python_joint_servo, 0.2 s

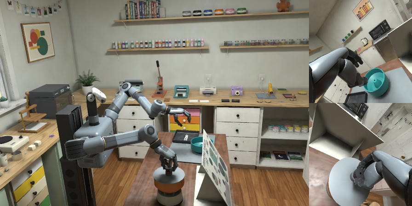R joints 133 97 -121 127 80 -67 70, 551 -291 192, 0 0 -100, 97 -26 -1, 26, tips 16 24 123, 25 67 125, 6 65 124, -14 42 57. L joints -38 140 50 121 54 -56 99, 617 187 248, 45 8 -89, -87 -18 -46, 44, tips 17 -17 123, 26 -77 124, 6 -77 125, -15 -78 121. Torso joints 542. Base. Camera 688 -1488 943, -15 94 -31, 99 15 -5
right.servo_j([2.318, 1.699, -2.112, 2.218, 1.395, -1.163, 1.217])
right.gripper.move(0.026)
right.move_thumb(0.016, 0.024, 0.123)
right.move_index(0.025, 0.067, 0.125)
right.move_middle(0.006, 0.065, 0.124)
right.move_ring(-0.014, 0.042, 0.057)
left.servo_j([-0.666, 2.440, 0.869, 2.113, 0.941, -0.973, 1.725])
left.gripper.move(0.044)
left.move_thumb(0.017, -0.017, 0.123)
left.move_index(0.026, -0.077, 0.124)
left.move_middle(0.006, -0.077, 0.125)
left.move_ring(-0.015, -0.078, 0.121)
torso.move(0.542)
base.move(0.000, 0.000, 0.000)

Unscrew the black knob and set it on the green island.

right.servo_j([2.270, 1.780, -2.063, 2.159, 1.620, -0.959, 0.626])
right.gripper.move(0.011)
right.move_thumb(0.018, 0.041, 0.119)
right.move_index(0.024, 0.055, 0.122)
right.move_middle(0.006, 0.059, 0.122)
right.move_ring(-0.013, 0.042, 0.056)
left.servo_j([-0.668, 2.442, 0.868, 2.111, 0.941, -0.972, 1.725])
left.move_thumb(0.017, -0.017, 0.124)
left.move_middle(0.006, -0.078, 0.124)
left.move_ring(-0.016, -0.078, 0.121)
